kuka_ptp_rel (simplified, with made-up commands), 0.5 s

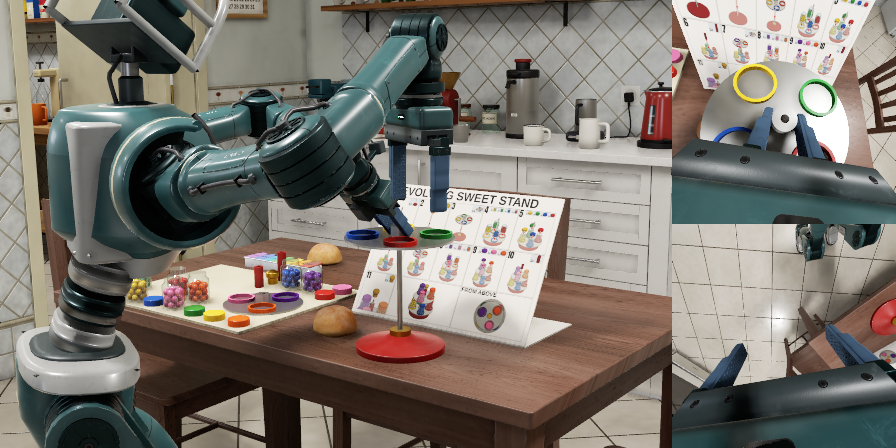R joints 129 76 -97 113 -68 115 -139, 339 -362 370, -1 0 -100, 0 100 0, 110. L joints 101 22 -102 109 55 -93 -71, 521 88 234, 65 24 -72, 35 -94 0, 32. Torso joints 364. Base. Camera -233 -1522 575, 36 92 -18, 93 -37 -2

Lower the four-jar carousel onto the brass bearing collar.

R: PTP_REL {A1 0.11, A2 -0.09, A3 0.08, A4 -0.12, A5 0.11, A6 0.15, A7 0.03}
L: PTP_REL {A1 -3.65, A2 -0.98, A3 -4.28, A4 -0.61, A5 -4.62, A6 2.70, A7 3.62}
L: GRIP(21.3)
SET_torso({t1 -1.2})
